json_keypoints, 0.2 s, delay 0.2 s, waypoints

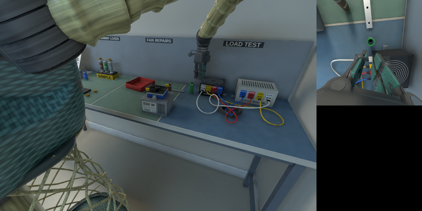R 863 -184 988, -1 -1 -100, 99 -14 -1, 22. Base. Camera -29 -564 1318, 67 54 -50, 62 -78 -2
{"arm": {"points": [863.8, -183.4, 1108.0, 842.3, -181.2, 988.2, 883.7, -186.9, 987.9]}, "base": [0.0, 0.0, 0.000]}

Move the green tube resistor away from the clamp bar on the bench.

{"arm": {"points": [865.7, -150.0, 1101.1, 844.0, -154.0, 981.3, 885.1, -146.1, 980.9]}, "base": [0.2, 0.0, 0.001]}
